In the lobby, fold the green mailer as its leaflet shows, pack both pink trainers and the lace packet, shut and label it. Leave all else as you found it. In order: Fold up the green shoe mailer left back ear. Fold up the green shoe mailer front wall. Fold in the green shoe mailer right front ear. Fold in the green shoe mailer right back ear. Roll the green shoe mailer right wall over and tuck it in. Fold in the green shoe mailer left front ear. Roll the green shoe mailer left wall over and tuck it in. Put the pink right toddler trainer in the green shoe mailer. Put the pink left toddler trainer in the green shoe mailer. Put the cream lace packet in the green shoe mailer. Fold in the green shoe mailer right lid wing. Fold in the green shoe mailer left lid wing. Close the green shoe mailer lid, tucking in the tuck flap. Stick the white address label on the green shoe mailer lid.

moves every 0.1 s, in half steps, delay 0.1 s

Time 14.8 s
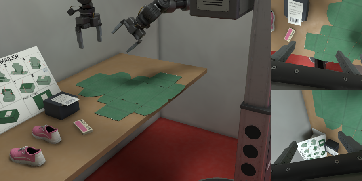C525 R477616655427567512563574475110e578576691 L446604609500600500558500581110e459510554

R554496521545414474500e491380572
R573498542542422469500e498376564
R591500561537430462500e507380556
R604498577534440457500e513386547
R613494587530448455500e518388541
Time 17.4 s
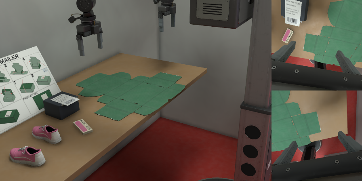C525 R540615697500600500559500581110e590518719 L446614609500600500558500581110e459518555

R500550500e500550500 L500552500e500550500
R500546500e500548500 L500546500e500546500
R502542499e500544500 L502542499e500544500
R502540499e500540500 L500538500e500540500
R500538500e500540500 L500538500e500540500
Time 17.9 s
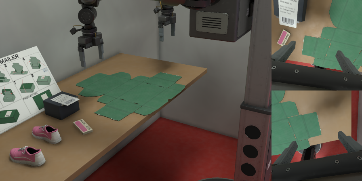C525 R540627697500600500559500581110e590530719 L447627609500600500558500581110e459530555

R500540500e500540500 L500540500e500540500
R499540498e500540500 L500540500e500540500
R500540500e500540500 L499540498e500540500
R500536500e500538500 L500536500e500536500
R500534500e500536500 L500534500e500536500
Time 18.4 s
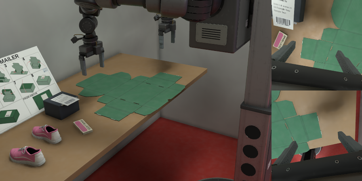C525 R540637697500600500559500581110e590540719 L446637609500600500559500581110e459541555

R502538499e500538500 L502536499e500538500
R502536499e500536500 L502536499e500536500
R500532500e500532500 L500532500e500532500
R500532500e500532500 L500532500e500532500
R500534500e500534500 L500534500e500534500
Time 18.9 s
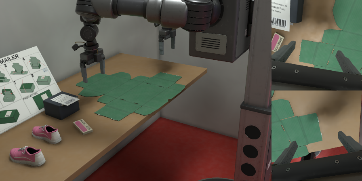C525 R540646697500600500559500581110e590549719 L446645609500600500558500581110e459549555

R500534500e500534500 L500534500e500536500
R500532500e500534500 L500532500e501532497
R500538500e500540500 L500538500e501538497
R502546499e500546500 L502546499e500546500
R500544500e500544500 L500544500e500544500
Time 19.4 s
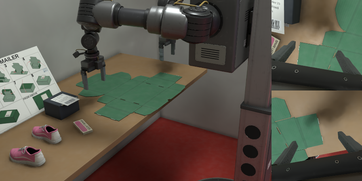C525 R540655697500600500559500581110e590558719 L446655609500600500559500581110e459558555

R500536500e500538500 L500538500e501538497
R500528500e502532499 L500528500e501532497
R500516500e500520500 L502516499e501522497
hold
hold
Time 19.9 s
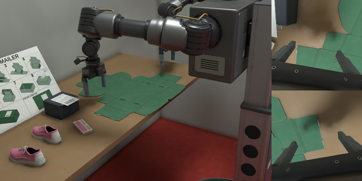C525 R540662697500600500559500581110e590567719 L447662609500600500559500581110e459567554

hold
hold
R469502463500500500497 L500504500500500500477
R440504427500498500494 L500504500500500500460
R421504406 L499504498500500500460
R420504405 L498506497500500500460
